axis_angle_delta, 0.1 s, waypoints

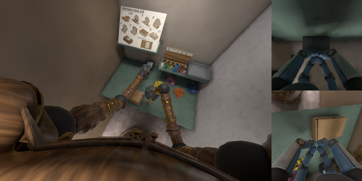R 520 -20 155, 23 37 -90, 85 38 37, 12, tips 0 -16 179, 16 0 179, 0 16 179, -16 0 179. L 959 8 83, 87 -18 -46, -18 76 -63, 5, tips 0 11 178, 10 0 179, -1 -13 178, -13 -1 178. Base. Head 10 60. Camera 102 11 958, 49 9 -87, 18 -98 0

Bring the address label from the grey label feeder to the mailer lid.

right position: 0.0 0.0 0.0; rotation: 0.13 -0.08 0.99 0.3; thumb: 0.0 0.1 -0.1; index: 0.0 0.0 0.0; middle: 0.0 0.0 0.0; ring: 0.0 0.0 0.0
left position: -0.2 0.0 0.6; rotation: 0.15 0.74 -0.66 0.5; gripper: 0.0; thumb: 0.0 -0.6 -0.3; index: -1.1 0.1 -0.7; middle: 0.1 1.1 -0.6; ring: 1.0 0.2 -0.6
base: -0.1 0.1 0.0
head: -0.8 -0.6
